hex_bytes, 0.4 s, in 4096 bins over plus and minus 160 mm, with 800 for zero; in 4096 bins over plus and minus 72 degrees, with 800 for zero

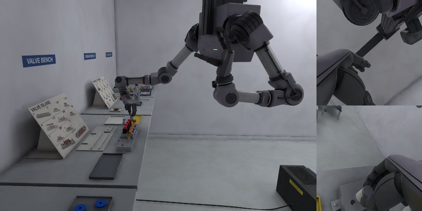R -181 436 1510, 0 100 0, 65 0 -76, 17, tips 14 31 124, 22 63 126, 5 62 125, -12 43 56, -28 40 51. L 184 -28 871, -78 -62 -4, -62 78 -4, 96, tips 15 12 123, 26 -105 124, 5 -106 125, -16 -106 122, -40 -102 103. Base. Camera 545, 0 24 97, 100 -1 0

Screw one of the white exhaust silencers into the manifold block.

800800800800800800F8C80080080080080080080080080080080080080080080080080080080080080000080080080080080080080080080080080080080080080080C7F5802
